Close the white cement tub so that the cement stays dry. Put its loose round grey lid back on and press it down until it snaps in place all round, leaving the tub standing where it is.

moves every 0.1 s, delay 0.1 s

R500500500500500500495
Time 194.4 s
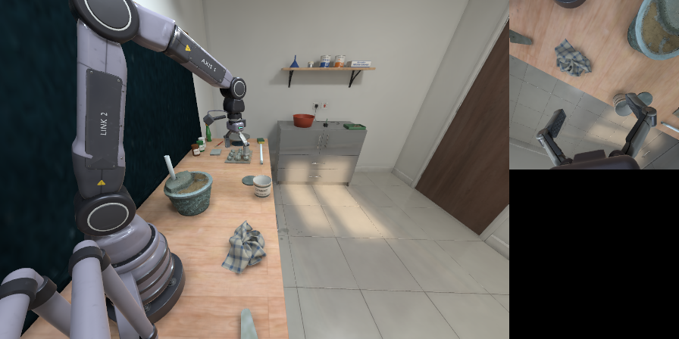C529 R482558387500600501433500574092

R500504505501501500500
R501510513502503500486
R502519524503506500500
R503527534505509500482
R504533542506511500500
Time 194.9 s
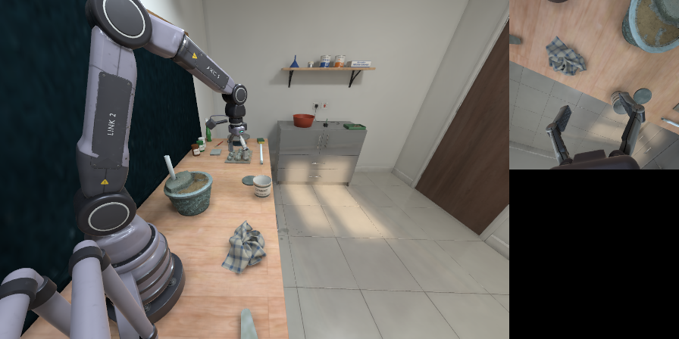C529 R483564395500600504438497578076

R505536547507511501480
R505538550508512501500
R505539550508512501482
R504539549508512502500
R504539549508512502479
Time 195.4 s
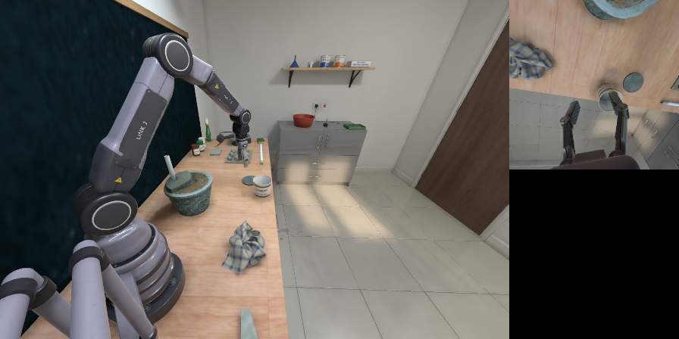C529 R485584420501599517456485588047

R505538549508512502500
R505538549508512502481
R505539549508512503500
R505539550508512503482
R505539549507512503500
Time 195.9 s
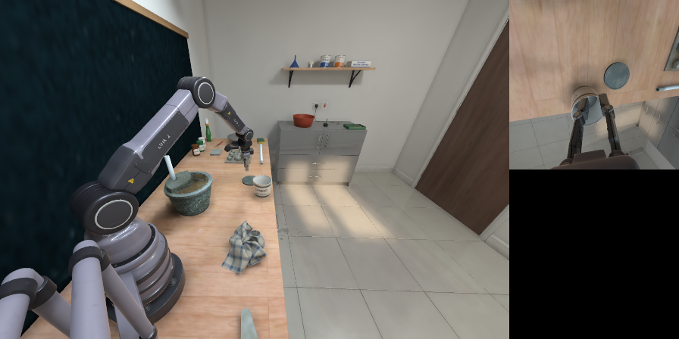C529 R488604446501595530477471593015

R505540548507511504489
R505539543507510504500
R504536537507508503500
R503535533506507503500
R503534530505506502500
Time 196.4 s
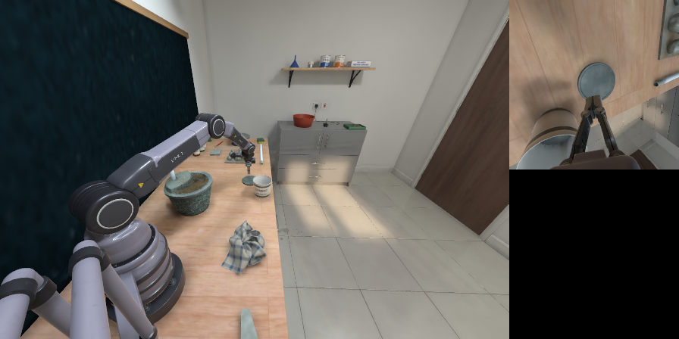C529 R491625469502591541496459591000

R503529523504505502500
R502523516503504501500
R501514510
hold
R501500501500500500500
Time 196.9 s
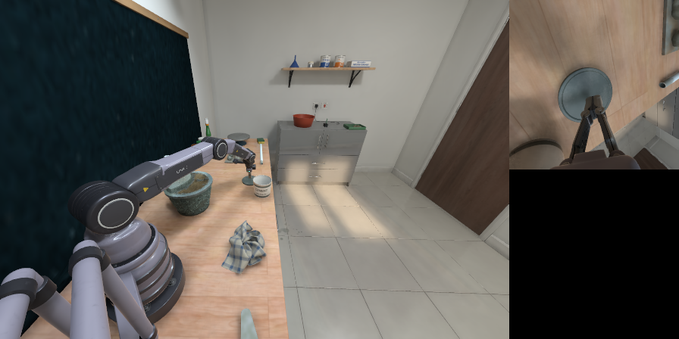C529 R492637479502589545504455589000

hold
hold
hold
R501504501
R503510504
R504513505
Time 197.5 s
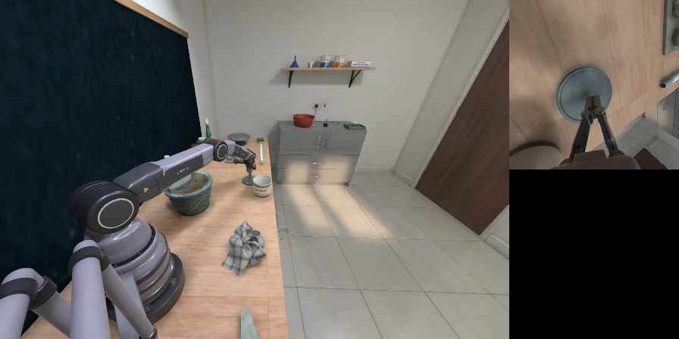C529 R492638479502589545504455589000

R503511504
R502508502
R501507501
R497506496
R493505489
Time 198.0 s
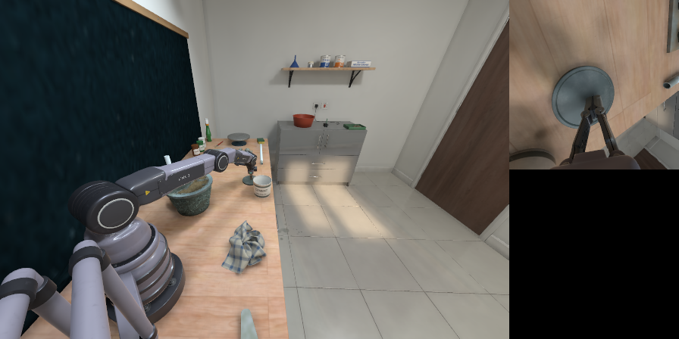C529 R494641481503589546504454589000

R487505481
R483505475499500501500
R480505471
R480505469
R480505467
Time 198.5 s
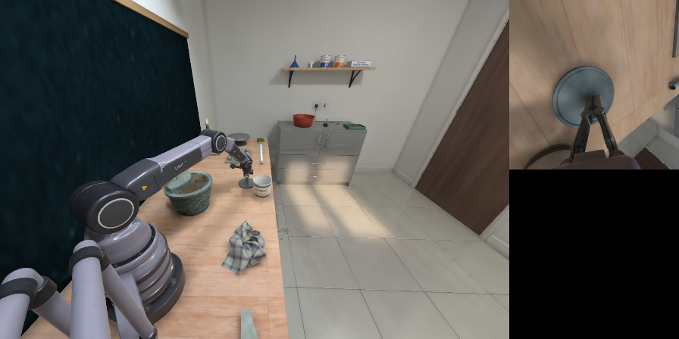C529 R487641471503589546504454589000

R482505467
R485505466
R487504464
R491504463
R495504463
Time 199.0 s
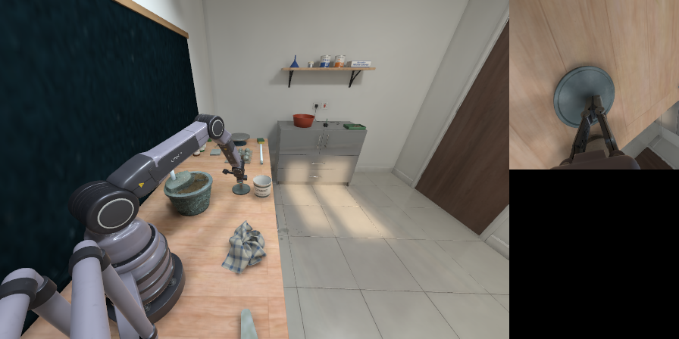C529 R479641455502589546504454589000

R499504463
R503504463
R506504464
R510504465
R514504467
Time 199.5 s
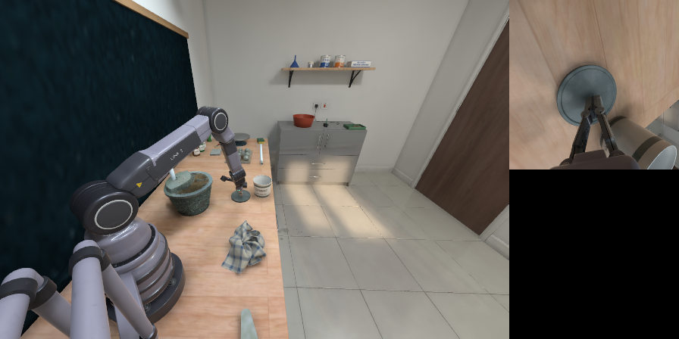C529 R481641437503589546504454588000

R517503469
R520504471
R522504474
R525503476499500501500
R528503481
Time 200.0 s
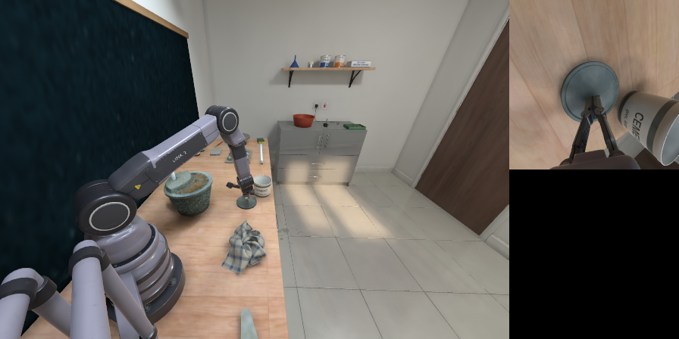C529 R491641423502589546504454589000

R530503484
R531502487
R533503492
R534503496
R533503499
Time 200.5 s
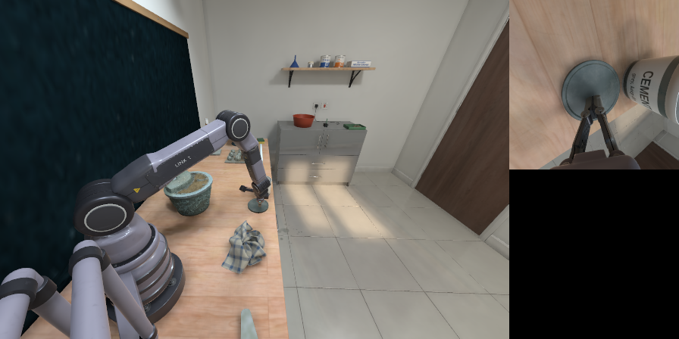C529 R507641416502589546504454589000

R531503502
R527502504
R520502504
R512502503
hold
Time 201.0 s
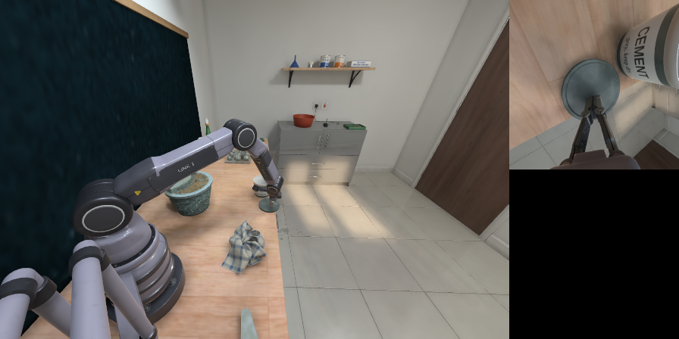C529 R520641417502589545504455589000

hold
hold
R501494500501499500500
R503487499503498501513
R507486498508493503500
R512490495513489505525
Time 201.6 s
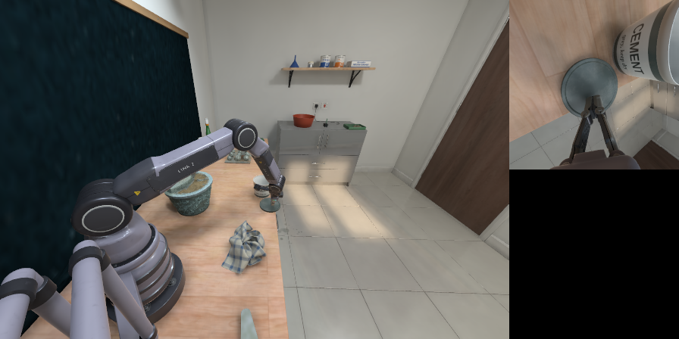C529 R521640417501589546503454589000

R515494493517486506500
R516496493518486506525
R517496493519486505500
R516497493519487505513
R513501493518489504500
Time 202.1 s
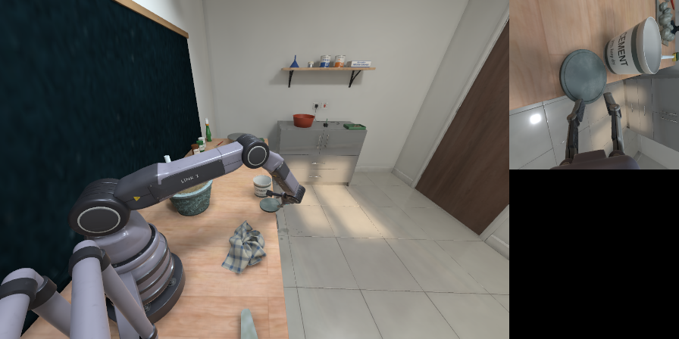C529 R529635414479570568489429570036

R509506494516490504500
R505511496515491503500
R502515497515492503500
R501515497513494502500
R501512498510495502500
